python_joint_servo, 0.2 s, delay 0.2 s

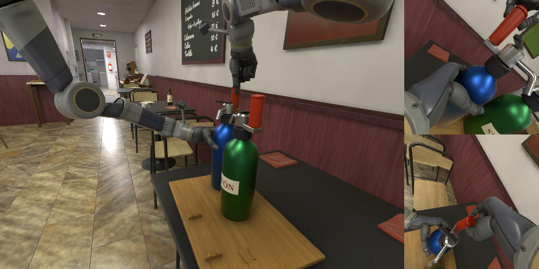R joints 23 76 -80 78 52 -66 38, 611 -43 350, 0 0 -100, 95 32 0, 11, tips 12 29 124, 16 65 125, 7 44 66, -9 41 58, -21 40 53. L joints -13 30 19 33 85 -60 -34, 560 -55 174, -18 -96 -20, -98 18 0, 86, tips 14 7 123, 21 -95 126, 4 -94 127, -13 -94 123, -28 -93 108. Torso joints 716. Base. Camera 33 -382 409, 73 61 -32, 65 -76 2
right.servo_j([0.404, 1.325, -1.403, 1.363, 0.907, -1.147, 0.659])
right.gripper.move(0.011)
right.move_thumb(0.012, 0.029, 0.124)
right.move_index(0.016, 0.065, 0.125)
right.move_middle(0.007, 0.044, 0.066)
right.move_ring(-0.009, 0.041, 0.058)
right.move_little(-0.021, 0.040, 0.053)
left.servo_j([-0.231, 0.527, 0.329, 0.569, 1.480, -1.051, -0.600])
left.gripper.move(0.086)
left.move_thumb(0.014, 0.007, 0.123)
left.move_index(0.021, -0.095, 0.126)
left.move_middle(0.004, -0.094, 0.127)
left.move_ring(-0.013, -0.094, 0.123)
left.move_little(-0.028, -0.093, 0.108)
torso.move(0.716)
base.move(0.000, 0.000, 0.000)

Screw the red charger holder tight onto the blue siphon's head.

right.servo_j([0.388, 1.324, -1.405, 1.371, 0.857, -1.183, 0.760])
right.gripper.move(0.000)
right.move_thumb(0.019, 0.053, 0.116)
right.move_index(0.018, 0.043, 0.117)
right.move_middle(0.007, 0.045, 0.063)
right.move_ring(-0.010, 0.042, 0.057)
right.move_little(-0.021, 0.042, 0.051)
left.servo_j([-0.232, 0.524, 0.328, 0.574, 1.477, -1.049, -0.595])
left.gripper.move(0.071)
left.move_thumb(0.012, -0.040, 0.122)
left.move_index(0.021, -0.078, 0.127)
left.move_middle(0.005, -0.070, 0.123)
left.move_ring(-0.013, -0.085, 0.124)
left.move_little(-0.027, -0.087, 0.110)
